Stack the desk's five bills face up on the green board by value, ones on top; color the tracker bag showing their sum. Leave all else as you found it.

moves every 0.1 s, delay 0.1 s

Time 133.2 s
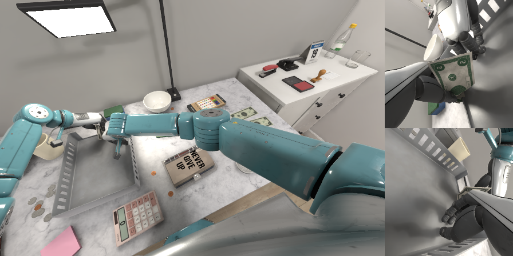C551 R424627330505598520404499528010t513534624i522554623m504563625e516567306 L396621346485595525422504438000t514457625i522450626m504454625e399576253 E480552

R502488499t503499501i500501502m500497500 L503504495
R499475495t501502501m500495500 L502504496
R498467491t500504500i499498501e502483509
R498465486t499505500i499497501m500495500e501477511
R499466480t499505500i500496500m500495500e500477510
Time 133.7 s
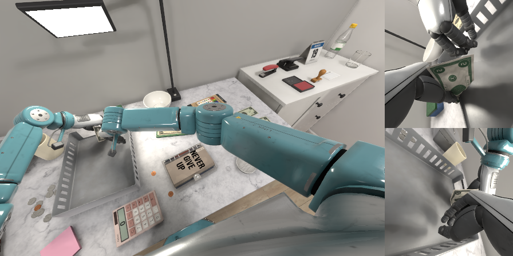C551 R424616327506598520404500528007t516534624i521554625m504559625e517561310 L397622344484595525422504438000t514457625i522450626m504454625e398578250 E480552

R500472473t500504500m500495500e499484506
R500479471t500505500m500495500
R500489481t500505500m500496500
Rt500503500m500499500
Rt502515494i499490496m500495497
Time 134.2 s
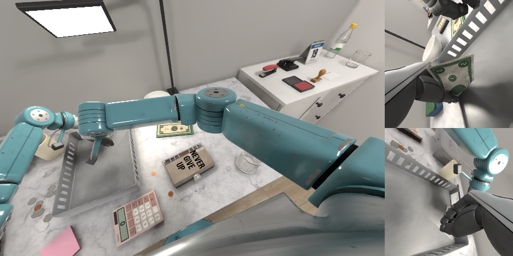C551 R424605316506598520404500528000t515540625i522551625m504552625e517556311 L397622344484595525422503438000t514457625i522450626m504454625e398578250 E480552

Rt504529486i497480491m500490495
R500500498t504530484i497479490m500490495
R502501490500497501500t503521490i497484493m501494497
R504501480500494502500t503511495i498491496m501498499
R508502467499490502500t502503498i499496498m501500500
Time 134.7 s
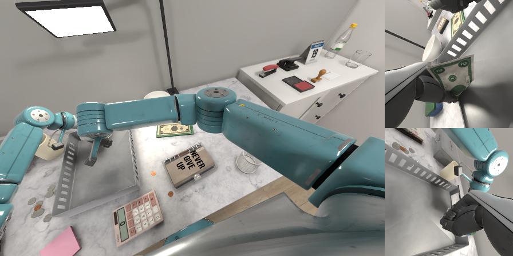C551 R425605314505598520404500527000t513546623i522549625m503548624e517556311 L397622344484596525422503438000t514457625i522450626m504454625e398578250 E480552

R510502457499487503500t501498500i500500499m500501501
R512503450499486504500i500499500m500501501e510507504
R512502449500485504500t500500499i500499500
R512502448500485503500
R511502448499485502500
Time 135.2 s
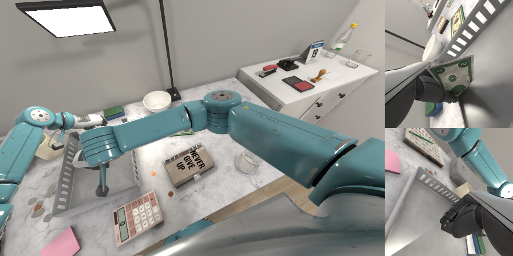C551 R430606292495598520400494504000t514542623i522551626m504550625e522560313 L397622344484596525422503438000t514457625i522450626m504454625e398578250 E480552

R510503448500486500500
R508504451500488499500e490510488
R506513463500491498500e494523484
R503522477500494499500e500533482
R500529491e505533484
